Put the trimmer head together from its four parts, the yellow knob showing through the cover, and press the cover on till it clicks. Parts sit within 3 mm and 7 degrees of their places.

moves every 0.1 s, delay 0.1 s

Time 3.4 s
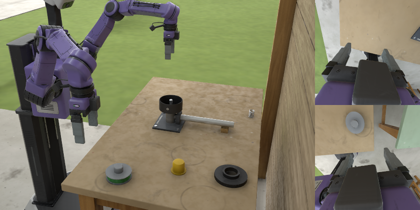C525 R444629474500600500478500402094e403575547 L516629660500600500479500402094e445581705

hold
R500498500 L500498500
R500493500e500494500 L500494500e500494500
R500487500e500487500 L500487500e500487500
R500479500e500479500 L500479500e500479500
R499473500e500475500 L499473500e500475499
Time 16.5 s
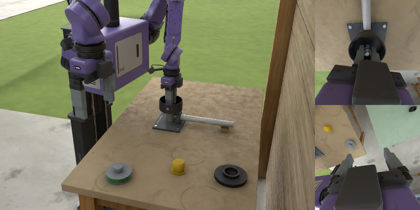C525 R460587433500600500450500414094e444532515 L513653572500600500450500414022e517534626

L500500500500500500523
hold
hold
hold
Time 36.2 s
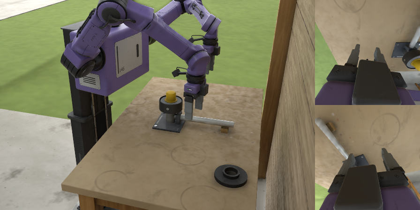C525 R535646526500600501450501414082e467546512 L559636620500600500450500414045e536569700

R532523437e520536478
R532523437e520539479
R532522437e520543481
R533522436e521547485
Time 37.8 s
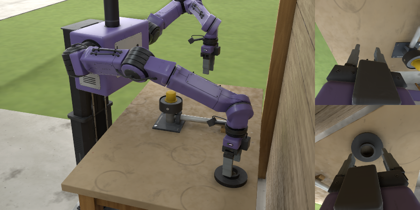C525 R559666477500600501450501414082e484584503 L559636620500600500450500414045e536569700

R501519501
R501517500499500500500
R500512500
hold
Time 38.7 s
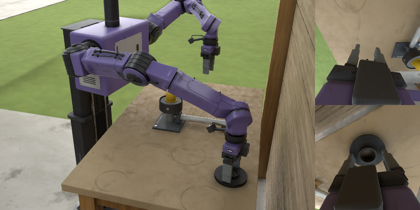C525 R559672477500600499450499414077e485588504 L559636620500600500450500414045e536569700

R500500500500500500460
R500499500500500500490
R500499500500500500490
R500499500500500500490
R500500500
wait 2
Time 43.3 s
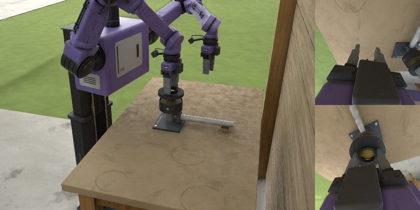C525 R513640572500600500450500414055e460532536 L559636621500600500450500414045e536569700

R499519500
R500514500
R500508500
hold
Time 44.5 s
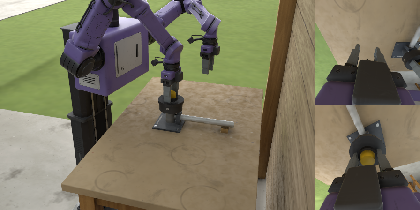C525 R513647572500600500450500413055e464534538 L559635621500600500450500414045e536569700

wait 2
R500514500
R500509500
R500503500e501501497
R500498500
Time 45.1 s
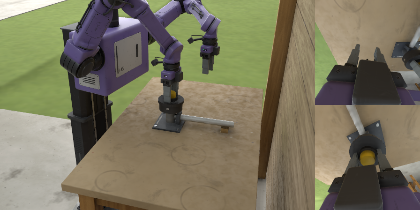C525 R513647572500600500450500413055e463534538 L559636621500600500450500414045e536569700

R499495500
R499494500
hold
hold
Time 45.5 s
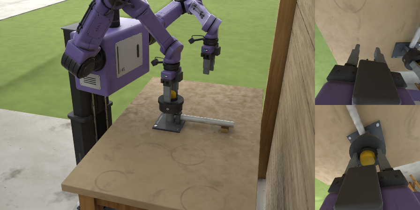C525 R513647572500600500450500413055e463534537 L560636620500600500450500414045e536569700

hold
R500494500500501500523
hold
hold
R499501500
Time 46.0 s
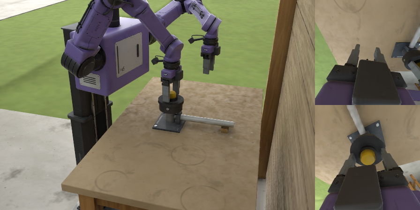C525 R513645572500600500449500414078e462533537 L559635621500600500450500414045e536569700

hold
hold
hold
hold
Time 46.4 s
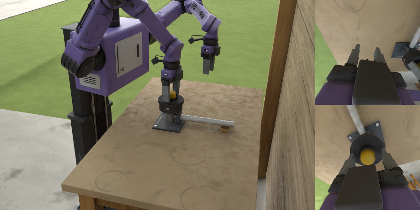C525 R513646572500600500449500414078e462533537 L559636620500600500450500414045e536569700

R500488500
R500476499
R497461496
R492455491e472491474
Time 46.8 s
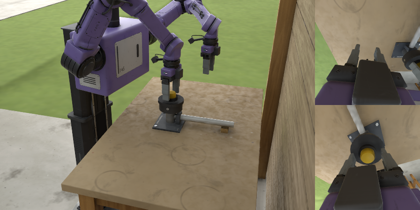C525 R513641572500600500449500414078e458532535 L559636620500600500450500414045e536569700

R482457480e467496455
R473463468e464505438
R464473456500500501500e459514428
R461481452e458522427
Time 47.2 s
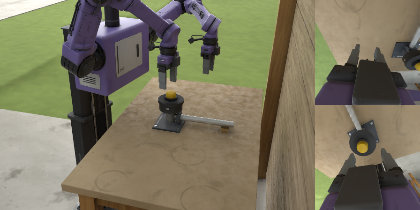C525 R507627565501600500449501414078e446532518 L559636621500600500450500414045e536570700

R465491458e465525439
R474499469e474521458
R485503483
hold
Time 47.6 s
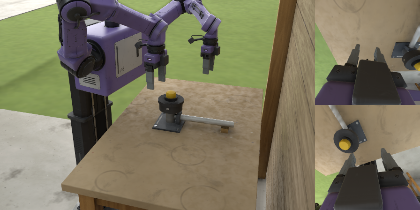C525 R496624552501600501449501414078e435539501 L559635620500600500450500414045e536569700

hold
hold
hold
hold
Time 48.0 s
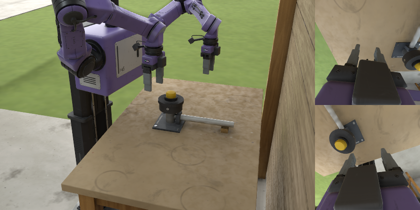C525 R495624551500600500449500414078e435539501 L559636621500600500450500414045e536569700

hold
hold
hold
hold
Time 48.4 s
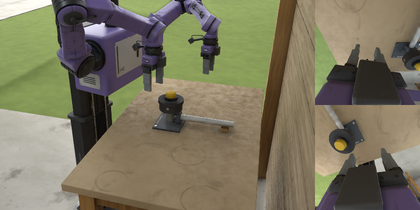C525 R495624551500600500449500414078e435539501 L559636621500600500450500414045e536569700

hold
hold
hold
hold
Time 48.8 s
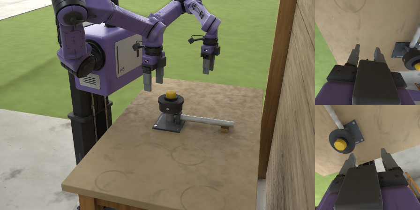C525 R495624551500600500449500414078e435539501 L559636620500600500450500414045e536569700

hold
hold
hold
hold
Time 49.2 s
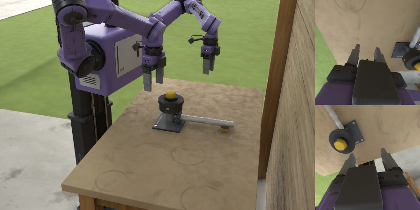C525 R495624551500600500449500414078e435539501 L559636620500600500450500414045e536569700

done
